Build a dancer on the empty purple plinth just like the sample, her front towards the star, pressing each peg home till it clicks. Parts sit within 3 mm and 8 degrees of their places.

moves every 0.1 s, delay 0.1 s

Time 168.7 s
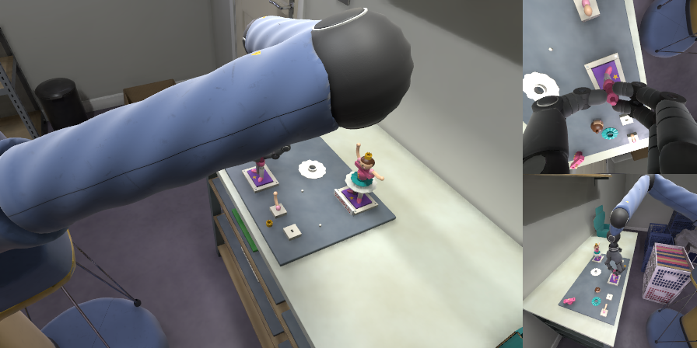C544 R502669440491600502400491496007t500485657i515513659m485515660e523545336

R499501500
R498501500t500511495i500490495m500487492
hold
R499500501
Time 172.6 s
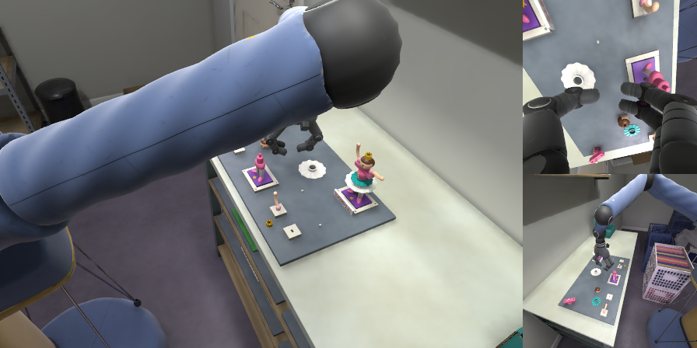C544 R526668446495600500401495489030t500473659i515525660m485526660e522543343

R536526511500496496500
R529526509500497496500e502516519
R517521506e502513514
R507516503
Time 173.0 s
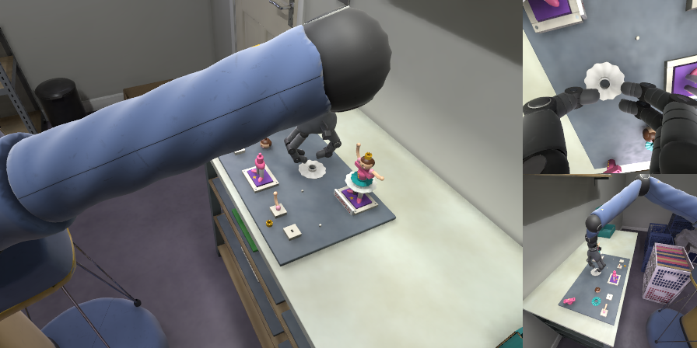C544 R541679450498600499401498484030t500473659i515525660m485526660e523549351

R501508501
hold
hold
hold
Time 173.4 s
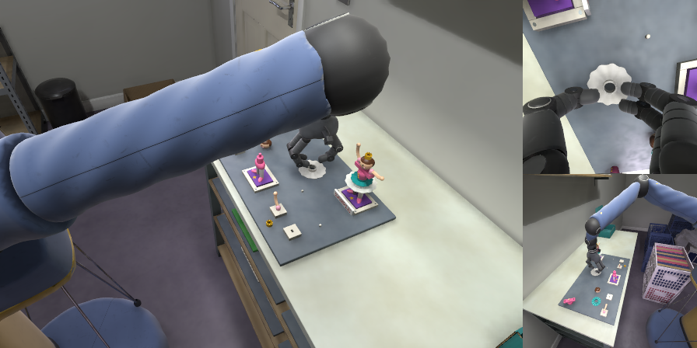C544 R542682451499600499401499484030t500473659i515525660m485526660e524552352

R499502500
R499506499
R499509498
R499509499
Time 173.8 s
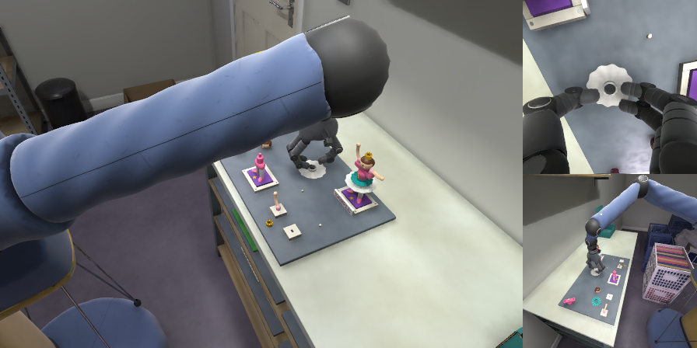C544 R542684450499600499401499484030t500473659i515525660m485526660e524553352

R499507500
R499504500
R498501500
R498500500
